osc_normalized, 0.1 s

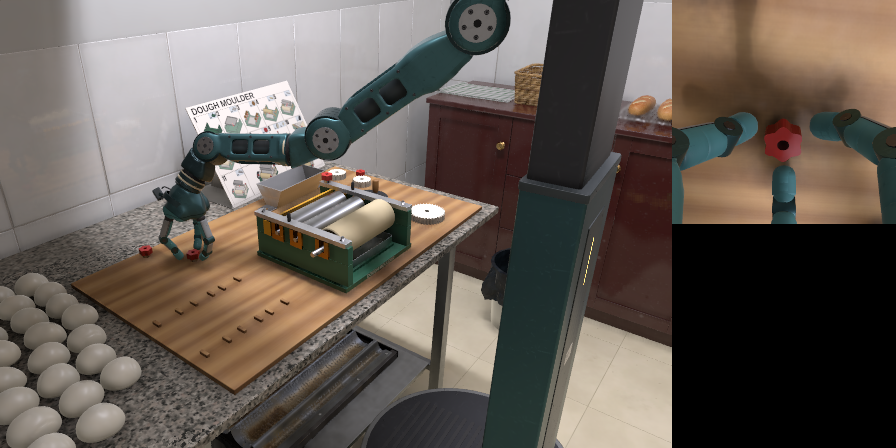R 595 270 37, 0 0 -100, -47 -88 0, 44, tips 0 -30 152, 26 15 152, -26 15 152. Base. Camera -318 969 644, 53 -72 -44, -81 -58 -1

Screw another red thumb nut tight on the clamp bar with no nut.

[0.001, 0.000, -0.009, 0.000, 0.000, 0.000, 0.41, 0.000, 0.000, 0.000, 0.000, 0.000, 0.000, 0.000, 0.000, 0.000, 0.000, 0.000, 0.000]
